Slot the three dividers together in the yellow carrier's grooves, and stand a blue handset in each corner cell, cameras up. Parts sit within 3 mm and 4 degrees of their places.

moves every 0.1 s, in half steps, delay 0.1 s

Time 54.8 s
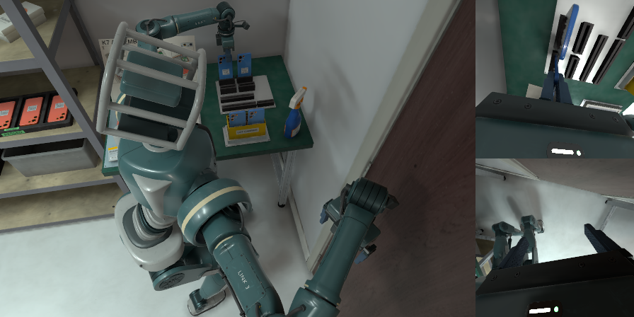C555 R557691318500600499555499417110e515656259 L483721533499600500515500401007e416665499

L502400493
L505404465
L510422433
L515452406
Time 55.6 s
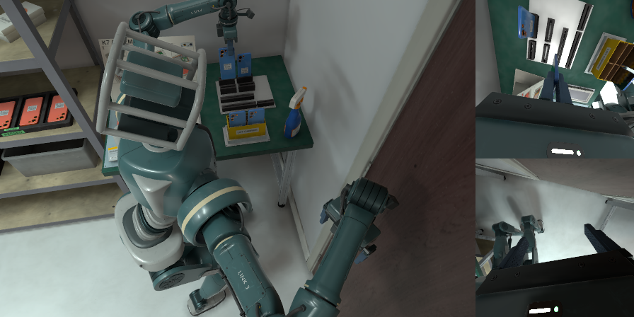C555 R557691318500600499555499417110e515656259 L487695507499600501515501401007e414656497

L519486384e517480495
L519488382e523476493
L519492382e531472491
L519494384
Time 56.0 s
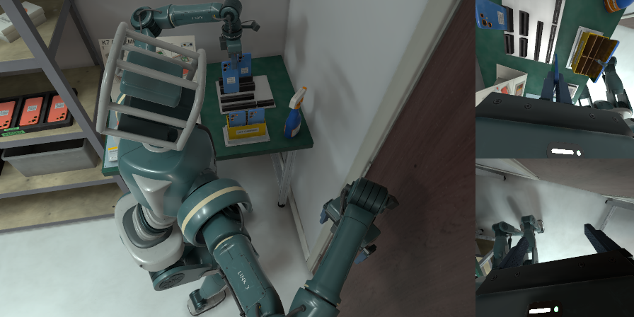C555 R557691318500600499555499417110e515656259 L490692482499600501515501401007e417652496

L519498391
L515508415498500499500
L509516443
L506514476
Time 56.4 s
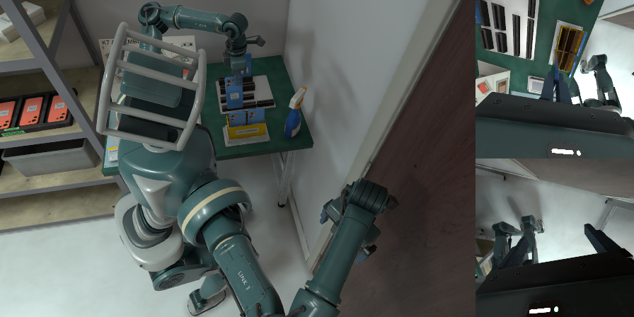C555 R557691317500600499555499417110e515656259 L494693463499600501515501401007e425647494

hold
hold
hold
L500512500
L500526500
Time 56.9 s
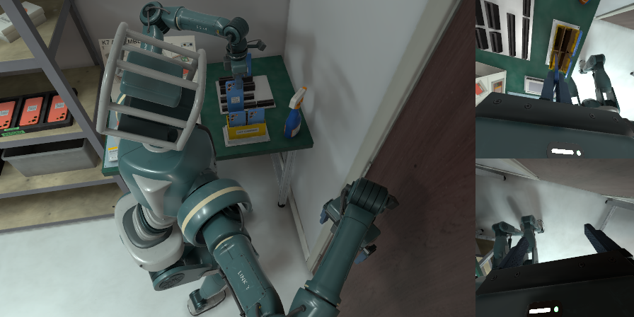C555 R557691317500600499555499417110e515656259 L494694461500600500515500401007e427647494

L500536500
L500540500
L500554500e502514506
L500566500
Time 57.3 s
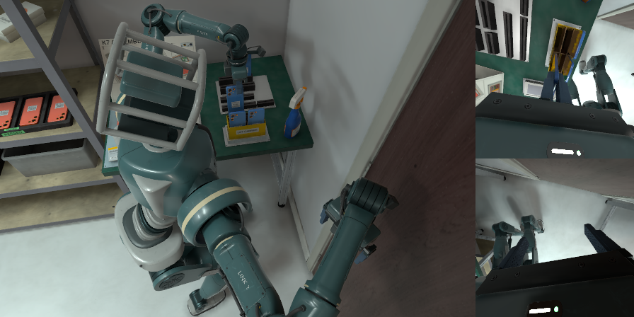C555 R557691317500600499555499417110e515656259 L494701461500600500515500401007e427650495

L500570500
L500568500
L498554501
L500536500
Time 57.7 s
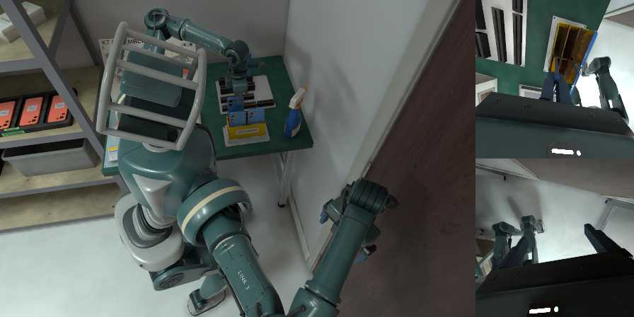C555 R557691318500600499555499417110e515656259 L494715461500600500515500401007e428654496

L499522498
L499516498
L500508500
hold
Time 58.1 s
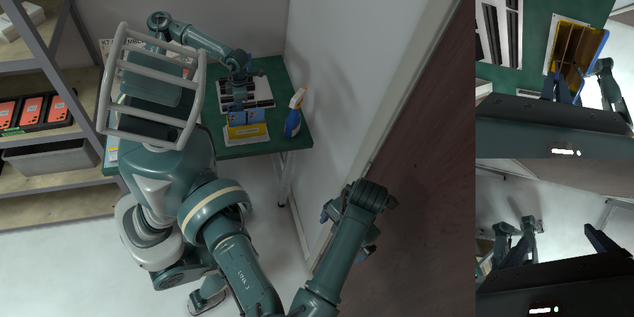C555 R557691317500600499555499417110e515656259 L494721460500600500515500401007e429657497

hold
L500500500
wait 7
L500500500500500500520
hold
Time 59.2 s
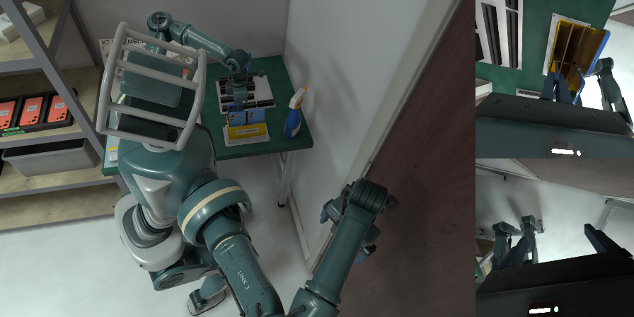C555 R557691317500600499555499417110e515656259 L494721460499600500515500401007e429657497

hold
L500502500
hold
hold
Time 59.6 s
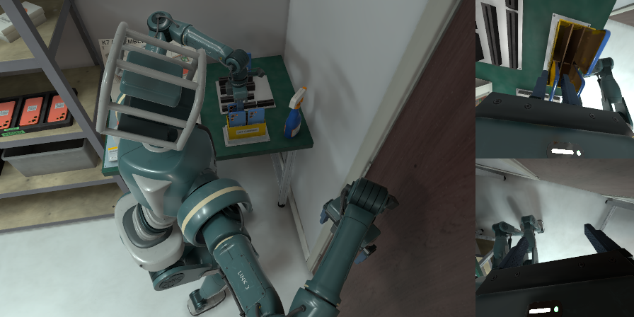C555 R557691317500600499555499417110e515656259 L494722461499600500515500401027e429657497

hold
L500480500
L501456502
L501428510
L502416522500500500509
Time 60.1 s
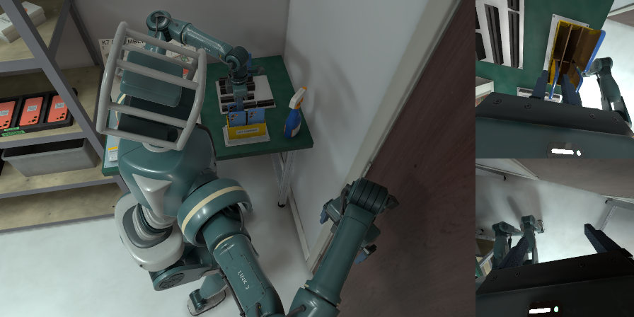C555 R557691317500600499555499417110e515656259 L494717461499600500515500401027e428656497

L506436557
L511472588
L512496609e482508503
L513502611
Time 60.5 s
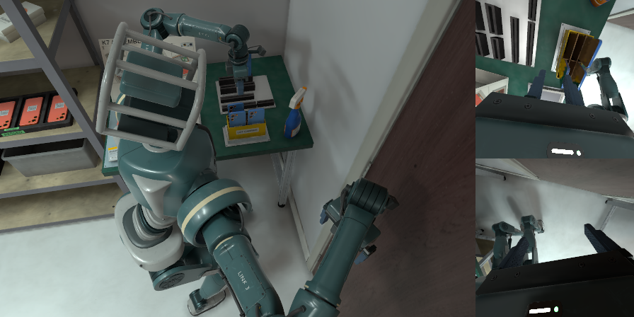C555 R557691317500600499555499417110e515656259 L495705471500600500515500401036e424654497

L513502613
L513504613
L513504613
L515502610
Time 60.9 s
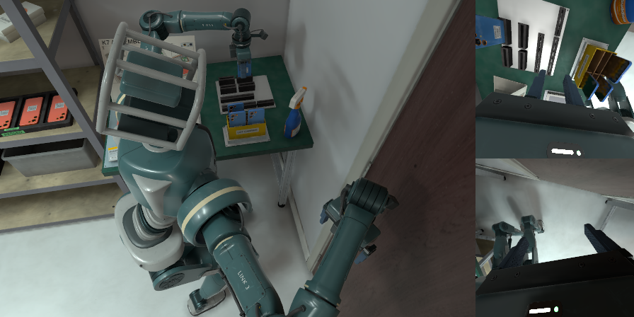C555 R557691317500600499555499417110e515656259 L498705495500600499515500401036e423656497

L515502610
L515502610
L514502608
L513502604
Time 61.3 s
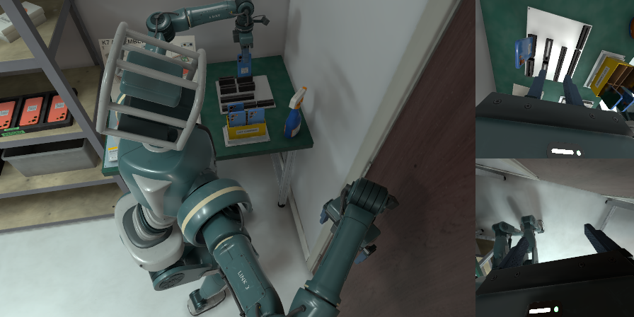C555 R557691317500600499555499417110e515656259 L501705518499600499515499401036e429658497

L511502584
L509502560
L506500529
L503500510
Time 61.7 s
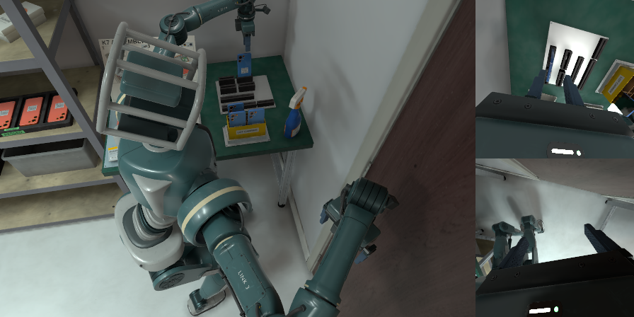C555 R557691318500600499555499417110e515656259 L503706534500600499515499401036e440659496

hold
hold
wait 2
L502500501
hold
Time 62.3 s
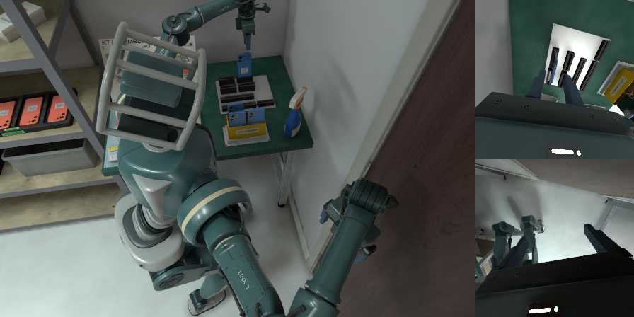C555 R557691317500600499555499417110e515656259 L504706536500600500515500401036e441659495

hold
hold
L501516498501500502493
L501536498
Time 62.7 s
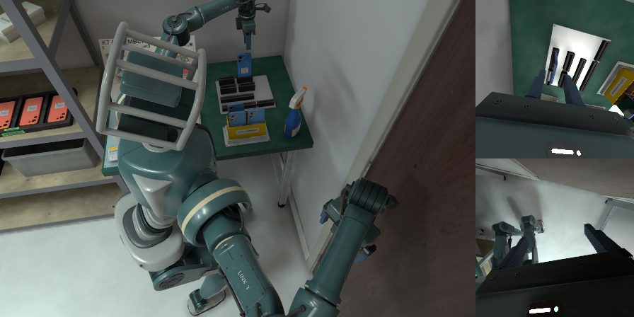C555 R557691317500600499555499417110e515656259 L504706537500600500515500401036e441659495

L500554500
L499562502
L498558501
L500546500500500500471e494512502
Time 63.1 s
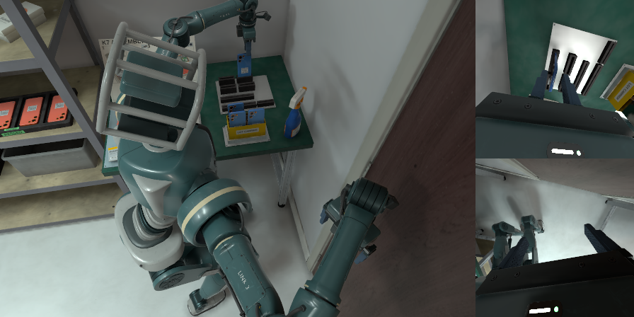C555 R557691317500600499555499417110e515656259 L504715536499600500515500401029e441663496

L500526500
L502510499
L500502500
hold
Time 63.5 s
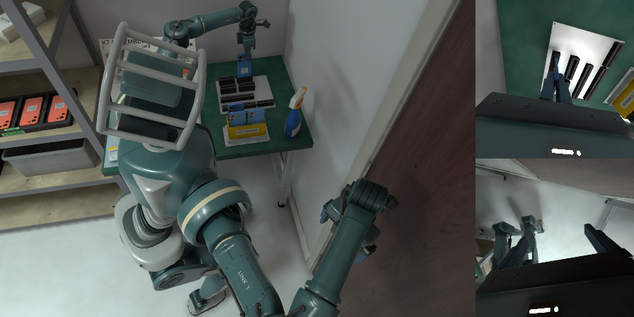C555 R557691317500600499555499417110e515656259 L504722536499600500515500401007e440665497

hold
L500480500
L500454500
L502418499
L502398491
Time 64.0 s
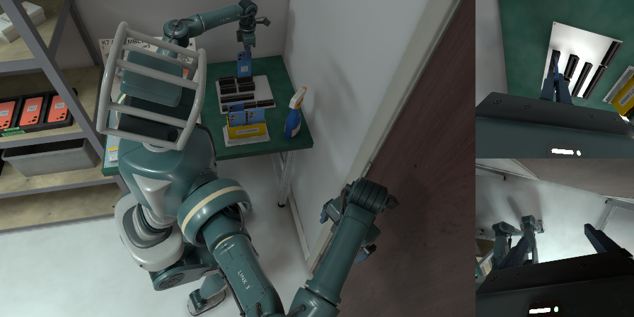C555 R557691318500600499555499417110e515656259 L504718537499600500515500401007e440663496

L505402465
L508422433
L511450406
L511472391
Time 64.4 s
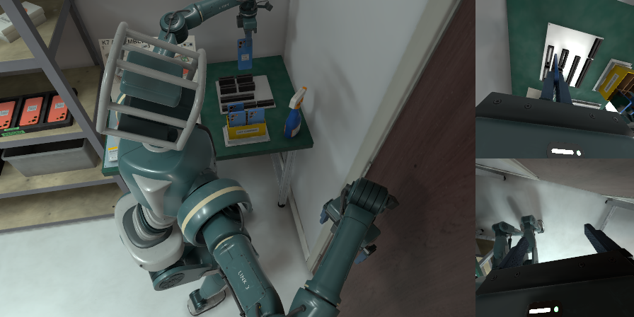C555 R557691317500600499555499417110e515656259 L505699529499600501515501401007e439655495

L513484384e477480498
L514484382e488478495
L514484382e496480493
L513486384
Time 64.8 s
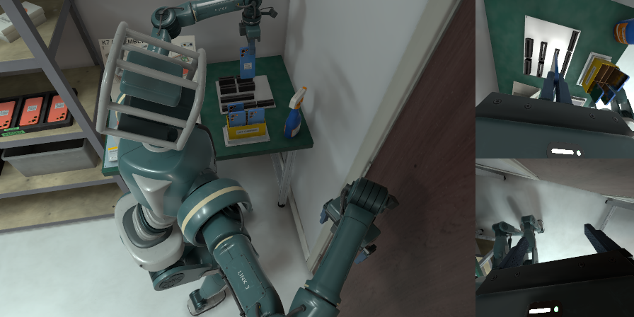C555 R557691317500600499555499417110e515656259 L507694506499600501515501401007e434651495

L514488382
L514490382
L515494384
L513498390
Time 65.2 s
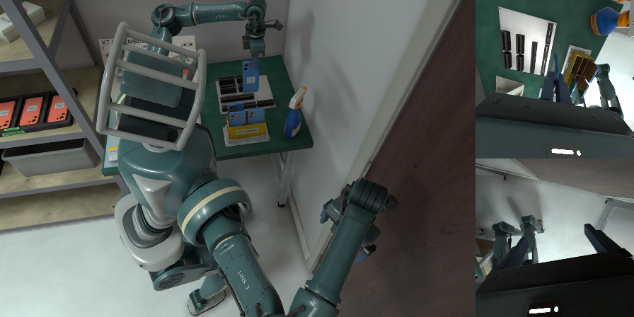C555 R557691317500600499555499417110e515656259 L510692482499600501515501401007e436648493

L509508416e525484487
L506516446e516490491
L504514476
hold
